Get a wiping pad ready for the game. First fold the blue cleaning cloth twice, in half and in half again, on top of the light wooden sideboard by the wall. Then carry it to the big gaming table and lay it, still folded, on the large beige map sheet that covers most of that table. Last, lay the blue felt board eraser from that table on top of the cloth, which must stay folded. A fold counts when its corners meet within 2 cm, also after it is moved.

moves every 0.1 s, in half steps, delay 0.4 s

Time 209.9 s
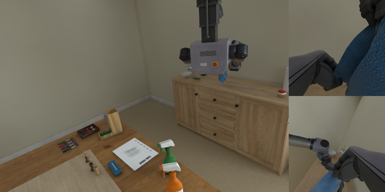C523 R705641773464592512458472586000t514540625i521551626m505546624r488543556l472540551e697637685 L712680787558568456428518433012t515467624i522439625m505441625r489460566l473462560e624637725

Lt500496500i500504500m500505500
Lt500496500i500505500m500506500
L498500500t500495500i500505500
Lt500494499i499506499
Lt500493499m500503498
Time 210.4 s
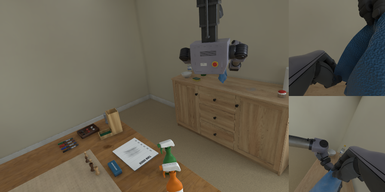C523 R705641773464592512458472586000t514540625i521551626m505546624r488543556l472540551e697637685 L711680786558568456428518433000t515461624i521445625m505449626r489460566l473462560e624638724

Lt501483494i499508497m500509495r500500498l500500498
Lt503471487i499514493m500514491r500500497
Lt505464481i498519491m500518488l500500497
Lt505465482m500517489r500500497
Lr500500497l500500498
Ll500500498
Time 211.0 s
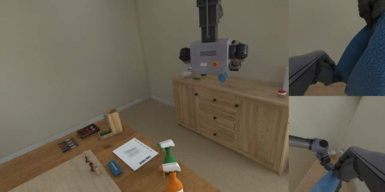C523 R705641773464592512458472586000t514540625i521551626m505546624r488543556l472540551e697637685 L711680786558568456428518433000t515461626i521448626m505451627r489460566l473462560e624638724

Lr500500497l500500498
Ll500500498
Lr500499497l500499498 B503502491
Lr500499497l500499498 B508507476
Ll500499498 B514512458
Lr500499498l500499498 B519515445
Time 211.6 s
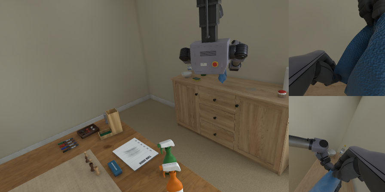C523 R705641773464592512458472586000t514540625i521551626m505546624r488543556l472540551e697637685 L711680786558568456428518433000t515460625i521448626m505452626r489460561l473462555e624638724

B521516438
Lr500498499l500499499 B522517436
Ll500499499 B520515441
R500500500498500500500 B515512454
B510508471
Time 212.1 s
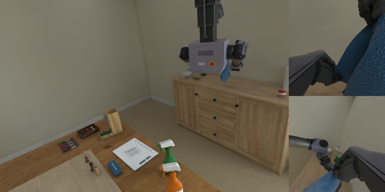C523 R719641770466592516468472590000t514540625i521551626m505546624r488543556l472540551e701637684 L726680782553568450421518442000t515460625i521448626m505452626r488459557l473461552e633638730

L498502498 B504503488
hold
hold
hold
hold
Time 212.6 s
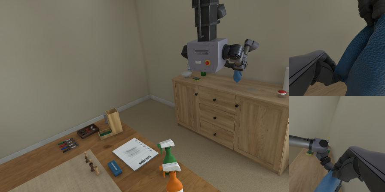C523 R742641761469593522486473595000t514540625i521551626m505546624r488543556l472540551e707637680 L751680771542568440411518458000t515460625i521448626m505452626r488457556l472460551e649638738

hold
hold
hold
R491502489502496498500 L478492498502500502500
R484506477504492496500 L454486496504498504500
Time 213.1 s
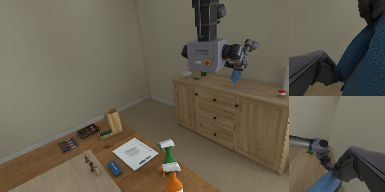C523 R742641761469593522486473595000t514540625i521551626m505546624r488543556l472540551e708637680 L751680771542568440411518458000t515460625i521448626m505452626r488457556l472460551e649638738

R476510470506492495500 L438486493504498504500
R478508472508492495500 L440482493504498504500
R478506472506490495500 L440478497506498504500
R478506470506490495500 L440480495
R478508470506490497500 L440482495504500504500
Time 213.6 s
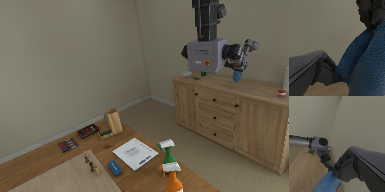C523 R740641759470593523482471594000t514540625i521551626m505546624r488543556l472540551e706639678 L746678771542570442411518458000t515460625i521448626m505452626r488457556l472460551e646644734

R478508472506490497500 L440482495504498504500
R480508472506490495500 L442480493504498504500
R478510472506490495500 L443478491506500504500
R478512472506490497500 L447478490506500504500
R480512472506490497500 L451478490504500504500
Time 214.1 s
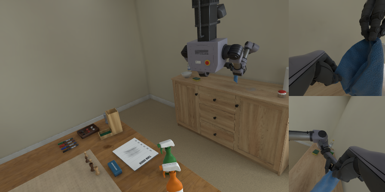C523 R734644751473593527473466590000t514540625i521551626m505546624r488543556l472540551e702647673 L730674770540574446412516456000t515460625i521448626m505452626r488457556l472460551e635656727

R480514472506490497500 L453478488503500506500
R478514472504492496500 L455476486503500506500
R478516472504492496500 L455476484504500504500
R480516472506492499500 L455476484504500504500
R480516474506492499500 L457476484503500506500
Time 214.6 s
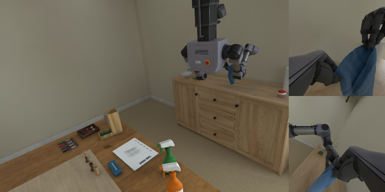C523 R729646743475592530464462585000t514540625i521551626m505546624r488543556l472540551e698653668 L715668768538578450412515455000t515460625i521448626m505452626r488457556l472460551e627662722

R480516472506490497500 L457474482503500506500
R480518472504490496500 L455474482503500506500
R480518472504492496500 L455476484503498506500
R482514476504494498500 L461478487504498504500
R484514479504494498500 L465478487504500504500
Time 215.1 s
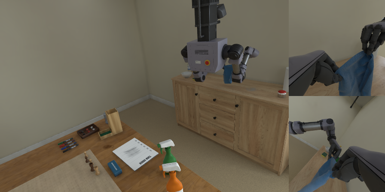C523 R723650736475591533457459580000t514540625i521551626m505546624r488543556l472540551e694659661 L703662764535581454412513455000t515460625i521448626m505453626r488457556l472460551e622665719

R493508485502496498500 L478488494
L492496499
R502500498
hold
hold
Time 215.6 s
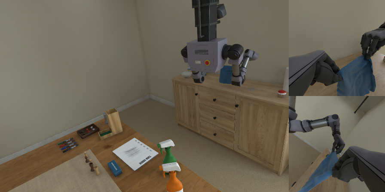C523 R718654730475590536450456575000t514540625i521551626m505546624r488543556l472540551e691664654 L692655759532585458412510454000t515460625i521448626m505453625r488457556l472460551e619667717

hold
hold
hold
hold
hold
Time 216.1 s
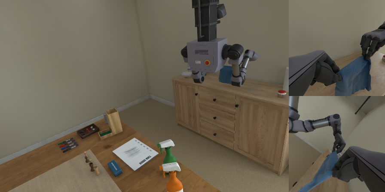C523 R717655729475590536449456574000t514540625i521551626m505547624r488543556l472540551e690664653 L691655759531585457411510454000t515460625i521448626m505453625r488457556l472460551e619667717

hold
hold
hold
hold
hold
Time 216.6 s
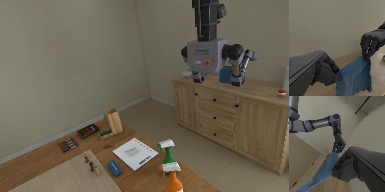C523 R717655729475590536449456574000t514540625i521551626m505547624r488543556l472540551e690664653 L691655759531585457411510455000t515460625i521448626m505453625r488457556l472460551e619667717

hold
hold
hold
hold
hold
